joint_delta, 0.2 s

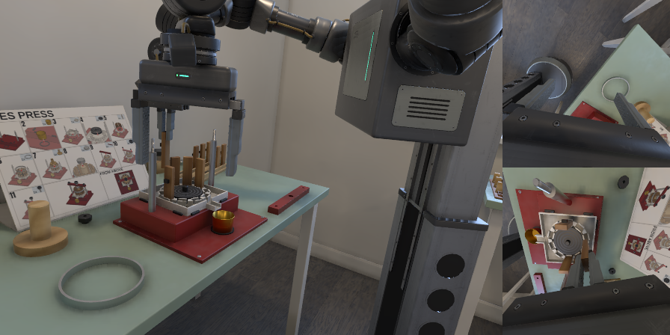R joints 106 5 -120 78 -65 22 -94, 588 -93 991, 0 0 -100, 98 -21 0, 11. L joints 128 52 -128 124 -72 15 -120, 430 371 1056, 0 0 -100, 99 -11 0, 110. Torso joints 776. Base. Camera 339 797 1174, 1 -96 -27, -100 -4 9

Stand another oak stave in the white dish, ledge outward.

R458500489494527462497489 L500501500500500500499500 B500500500
